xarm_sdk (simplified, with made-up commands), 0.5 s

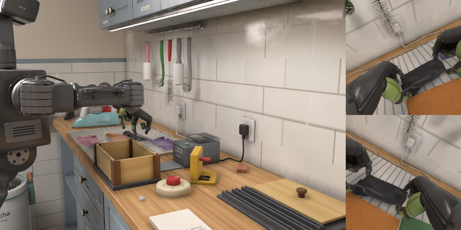R 615 87 56, 4 26 -97, 98 -21 -2, 26, tips 15 19 124, 15 75 126, 6 43 74, -10 40 66, -22 39 60. L 638 220 63, -9 -24 -97, -98 21 3, 26, tips 15 -18 124, 15 -75 125, 7 -43 74, -10 -40 66, -22 -39 59. Base. Camera -303 -1184 406, 65 74 -17, 75 -66 -1
right.set_servo_cartesian([614.7, 87.0, 56.2, -178.9, -15.0, 77.4])
right.set_gripper_position(228)
right.move_thumb(14.9, 18.5, 124.3)
right.move_index(14.9, 75.2, 125.8)
right.move_middle(6.3, 43.4, 74.1)
right.move_ring(-9.7, 40.1, 65.8)
right.move_little(-21.6, 39.0, 59.6)
left.set_servo_cartesian([637.6, 220.0, 62.9, 178.0, -14.7, -101.8])
left.set_gripper_position(230)
left.move_thumb(14.8, -18.4, 124.4)
left.move_index(15.3, -75.2, 125.4)
left.move_middle(6.5, -43.5, 73.8)
left.move_ring(-9.7, -39.9, 66.0)
left.move_little(-21.5, -39.2, 59.4)
base.move(0.0, 0.0, 0.0)

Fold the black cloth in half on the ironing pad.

right.set_servo_cartesian([623.7, 85.3, 48.2, -179.1, -15.1, 78.5])
right.set_gripper_position(218)
right.move_thumb(14.9, 19.7, 124.3)
right.move_index(14.9, 74.3, 125.8)
right.move_middle(6.3, 43.4, 74.0)
right.move_ring(-9.7, 40.1, 65.2)
right.move_little(-21.2, 39.6, 59.4)
left.set_servo_cartesian([647.4, 217.0, 52.5, 177.2, -14.9, -100.6])
left.set_gripper_position(220)
left.move_thumb(14.8, -19.4, 124.4)
left.move_index(15.3, -74.2, 125.4)
left.move_middle(6.5, -43.5, 73.9)
left.move_ring(-9.7, -40.0, 66.1)
left.move_little(-20.7, -39.1, 59.6)
